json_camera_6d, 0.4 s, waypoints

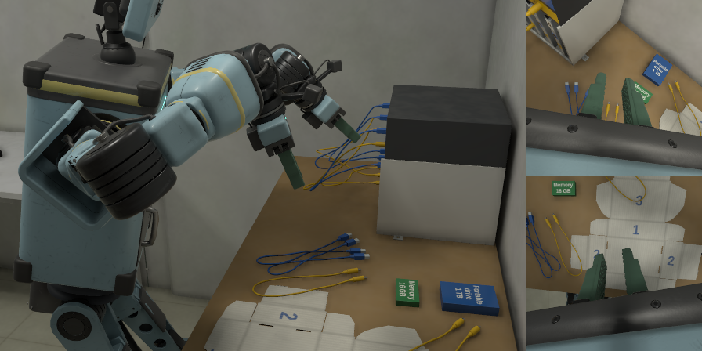R 57 3 1062, 39 84 36, 5 38 -93, 22. L 195 -91 1352, 70 57 44, 26 37 -89, 22. Base. Camera 1632, -2 -92 -39
{"right": {"position": [0.057, 0.003, 1.062], "rotation": [0.918, -0.383, -0.107, 0.049, 0.375, -0.926], "gripper": 0.022}, "left": {"position": [0.195, -0.091, 1.352], "rotation": [0.669, -0.735, -0.112, 0.256, 0.370, -0.893], "gripper": 0.022}, "base": [0.000, 0.000, 0.000]}

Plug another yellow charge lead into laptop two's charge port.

{"right": {"position": [0.056, 0.002, 1.062], "rotation": [0.917, -0.383, -0.107, 0.049, 0.375, -0.926], "gripper": 0.022}, "left": {"position": [0.194, -0.092, 1.352], "rotation": [0.668, -0.735, -0.115, 0.254, 0.370, -0.894], "gripper": 0.022}, "base": [-0.006, -0.031, -0.001]}
